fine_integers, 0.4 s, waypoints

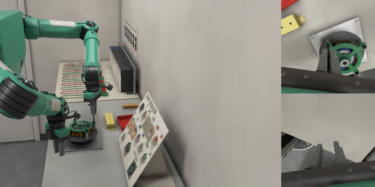R 348 -239 120, -1 0 -100, 70 -72 -1, 26. L 468 91 149, 0 0 -100, -41 -91 0, 5. Base. Camera 609 -1414 843, 6 93 -37, 100 -6 1
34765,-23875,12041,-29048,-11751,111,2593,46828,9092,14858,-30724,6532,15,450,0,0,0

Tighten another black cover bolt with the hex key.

34750,-23922,12048,-29043,-11748,104,2593,46680,8965,14777,-24162,20069,41,34,-3,4,2
